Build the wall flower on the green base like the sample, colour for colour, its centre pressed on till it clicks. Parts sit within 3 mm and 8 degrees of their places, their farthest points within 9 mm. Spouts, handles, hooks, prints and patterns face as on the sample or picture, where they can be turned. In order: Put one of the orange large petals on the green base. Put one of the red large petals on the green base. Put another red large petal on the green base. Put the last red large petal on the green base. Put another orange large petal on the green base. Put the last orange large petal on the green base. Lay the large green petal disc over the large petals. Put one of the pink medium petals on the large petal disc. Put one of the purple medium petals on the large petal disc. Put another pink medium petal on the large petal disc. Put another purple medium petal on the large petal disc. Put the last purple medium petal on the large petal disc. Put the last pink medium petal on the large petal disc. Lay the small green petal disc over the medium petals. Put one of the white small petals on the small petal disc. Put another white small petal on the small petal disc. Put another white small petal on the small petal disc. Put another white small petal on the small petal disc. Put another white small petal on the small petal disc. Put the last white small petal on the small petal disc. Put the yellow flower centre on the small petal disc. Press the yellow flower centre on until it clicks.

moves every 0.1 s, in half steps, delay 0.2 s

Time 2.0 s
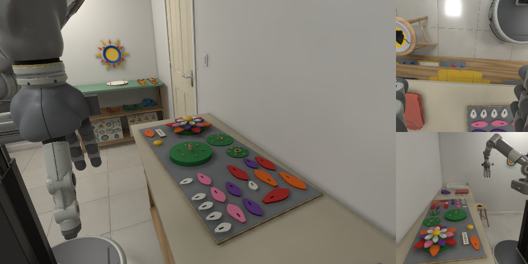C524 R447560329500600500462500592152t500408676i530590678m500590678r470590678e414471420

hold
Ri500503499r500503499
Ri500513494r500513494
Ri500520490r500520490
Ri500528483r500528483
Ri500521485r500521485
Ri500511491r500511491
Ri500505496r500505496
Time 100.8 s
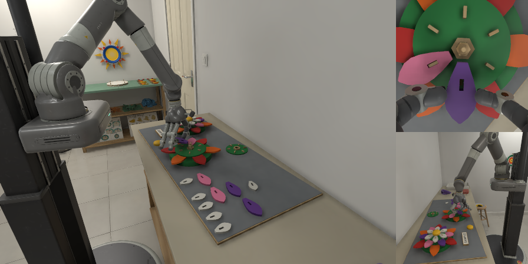C524 R474624506508599490446496416036t500468658i530614665m500527660r470613666e418473496

hold
hold
R498506502
R498510502
R498510502
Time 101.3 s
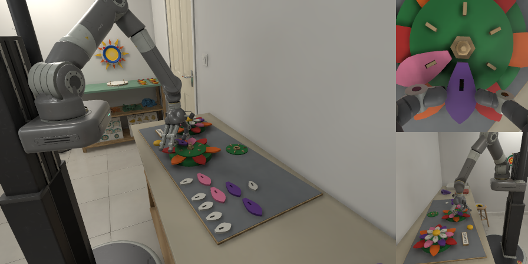C524 R474626506508599490446496416036t500468658i530614665m500527660r470613666e418474496

R498506500
R500504496
R500502496
R500502498
R502504500
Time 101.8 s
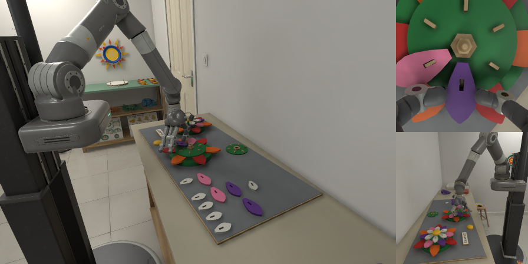C524 R474628506508599490446496416036t500468658i530614665m500527660r470613666e419475497

R502506500
R500506500
R500504500
R500504500
hold
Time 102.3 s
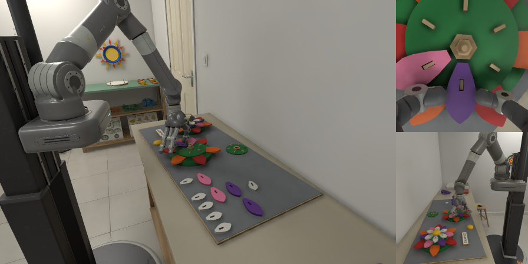C524 R474629506508599490446496416036t500468658i530614665m500527660r470613666e420476497

hold
hold
Rt500501500m500498500r500503498
Rt500501500m500500501r500501500
Rt500498500m500502500
Rt500497500m500503500
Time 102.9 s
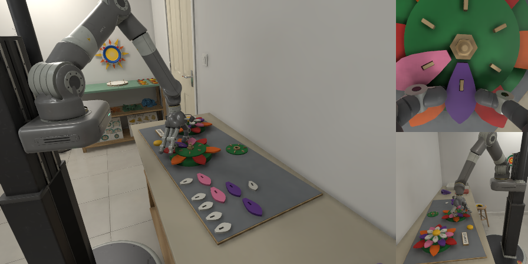C524 R474629506508599490446496416036t500468658i530614665m500527660r470614666e420476497

Rt500495500m500505500
Rt500497500i500504497m500505500r500504497
R500498498i500507495m500503500r500507494
Ri500507495r500508493
R500496500i500506495r500507494
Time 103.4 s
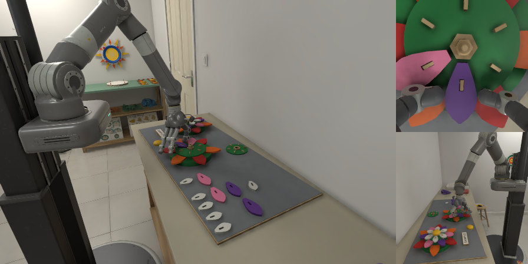C524 R474629506508599490446496416046t500464658i530619662m500533660r470618662e420476497

R500490500i500504497
R502484496t500501500i500503497r500503498e505484486
R507478485502502502500e510480481
R516472471502508504500i500501499e514474475
R522464452502512504500
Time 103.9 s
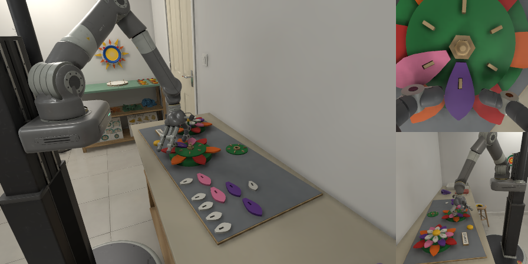C524 R475625504507599491445496416045t500464658i530624657m500533660r470625657e420473495

R532466431504516506500
R542480408505520508500
R549500394505522510500
R553516389507524509500
R553526387507526507500
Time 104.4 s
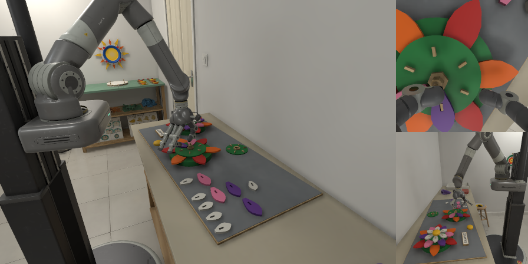C524 R485620481500600495432496427045t500465658i530625657m500533660r470625657e433466482

R553530387509526507500
R549530394509524507500
R544530402506522505500
R537530419506518503500e563526435
R529526437504514504500e549524444
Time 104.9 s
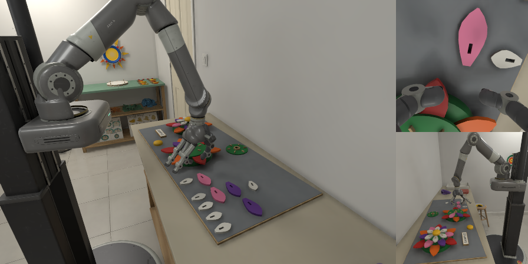C524 R499629452493600503417495444045t500465658i530625657m500533660r470625657e457471463

R521520458502510502500e533518463
R510514479502504500500e519512482
R503508494
R500504498
hold
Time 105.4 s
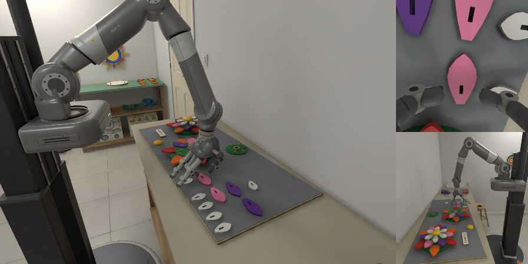C524 R502633444492599506414496449045t500465658i530625657m500533660r470625657e466476454

hold
R498508500
R498516500
R498520500
R500518502
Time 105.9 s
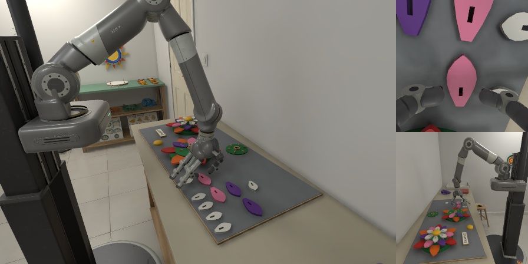C524 R502636444492600505414496449045t500465658i530625657m500533660r470625657e467477454

R500512502500502500500
R500508500t500502500m500495500
R500506500t500503500
Rt500506500m500495500
Rt500506500m500495500
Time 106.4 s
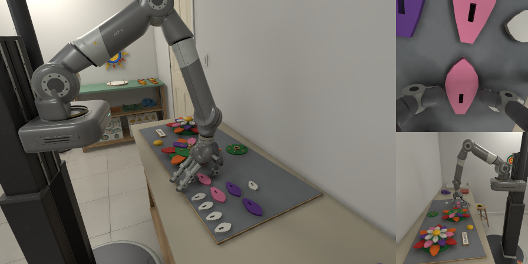C524 R502639444492599505414495450041t500466658i530625657m500530660r470625657e469480454

Rt500505500
Rt500500499i500499501m500497499
Ri500495504m500497498r500497502
Ri500494505r500496503
Ri500494505r500495504
R500498500i500496504r500494505
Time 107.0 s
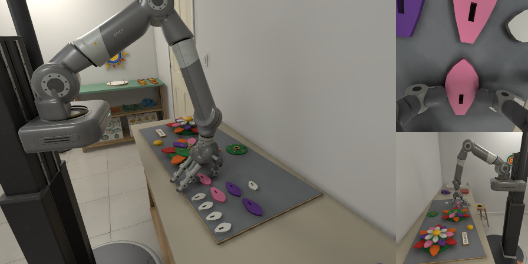C524 R502639444492600505414495450036t500468658i530620660m500527660r470621660e469480454

R500488500i500496504
R500476500
R499462510500496500500i500499500r500498502
R498452522500492500500i500502498
R500448542500486500500
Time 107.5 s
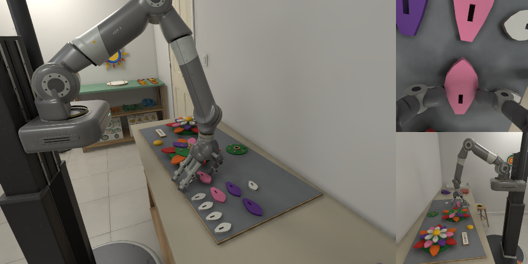C524 R502632446492600505415496448036t500468658i530615665m500527660r470616664e466476455

R497452564500480500500r500502498
R497464589500474502500
R497478605500468502500
R499496612502466500500m500499500r500498501
R497508609502466500500
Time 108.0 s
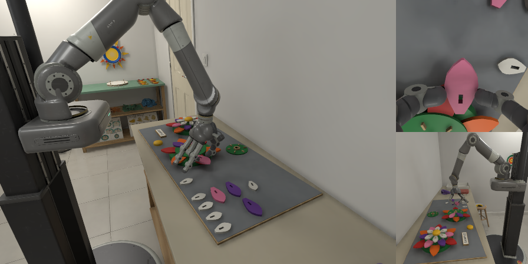C524 R501622468490599504429496429036t500468658i530614666m500527660r470617663e455470465

R498514593502472502500t500503500m500498500
R498512572502478500500
R498510546502486500500m500497499e501512512
R500504526502492500500
R501502510
